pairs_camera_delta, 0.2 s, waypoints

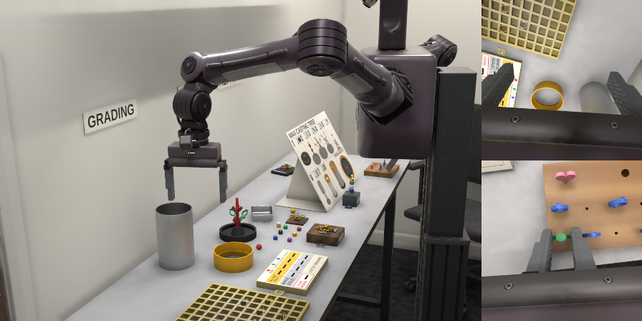R 596 23 2273, -43 78 45, 45 -25 86, 21. L -99 80 1288, 3 96 27, -98 -3 20, 110. Base. Camera 696, -2 -96 -27

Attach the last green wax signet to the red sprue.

R: position x=-2 y=-17 z=-7 rotation rx=-1.2 ry=-0.5 rz=+0.0 grip=-1 | L: position x=+0 y=+0 z=+0 rotation rx=+0.1 ry=+0.0 rz=+0.0 | base forward=+0 left=+0 turn_left=+0.0
